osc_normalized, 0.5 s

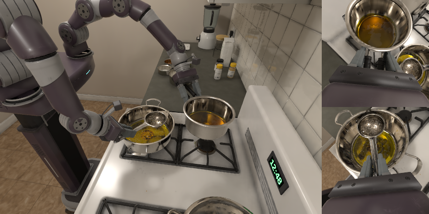R 419 -170 113, 47 54 -70, 76 -65 1, 19. L 649 -1 172, 40 -55 -73, -81 -58 -1, 54. Camera 611 -603 590, -13 78 -62, 99 15 -1

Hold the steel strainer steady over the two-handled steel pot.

[0.000, 0.000, 0.000, 0.000, 0.000, 0.000, 1.00, 0.088, -0.057, -0.409, 0.019, 0.019, 0.010, 0.07]
